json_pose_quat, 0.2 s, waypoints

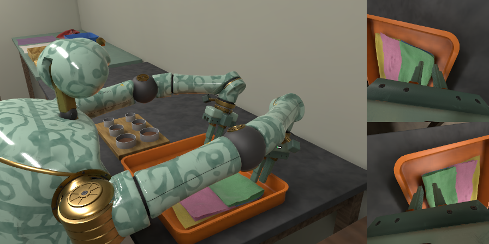R 631 -126 53, -40 1 -92, -92 1 40, 24. L 637 122 54, -40 -1 -91, 91 -2 -40, 23. Base. Camera 57 -733 606, 44 80 -41, 87 -50 -4
{"right": {"position": [0.631, -0.126, 0.053], "rotation": [0.140, 0.687, -0.698, -0.146], "gripper": 0.024}, "left": {"position": [0.637, 0.122, 0.054], "rotation": [0.142, -0.699, -0.685, 0.150], "gripper": 0.023}, "base": [0.000, 0.000, 0.000]}

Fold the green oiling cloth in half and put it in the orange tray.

{"right": {"position": [0.632, -0.126, 0.075], "rotation": [0.120, 0.691, -0.702, -0.124]}, "left": {"position": [0.638, 0.122, 0.075], "rotation": [0.123, -0.703, -0.689, 0.130]}}
